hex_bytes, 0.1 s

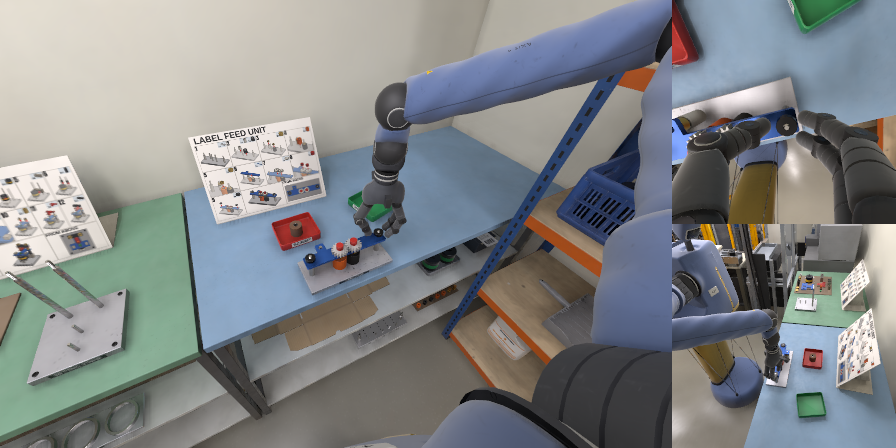R 122 566 562, 0 100 0, 99 0 13, 34, tips 0 -29 177, 15 27 178, -15 27 178. Base. Camera 674, 0 70 72, 100 0 0

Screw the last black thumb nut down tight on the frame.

7F58038037F27FB5EFC6B800800800800800800800800800800800800
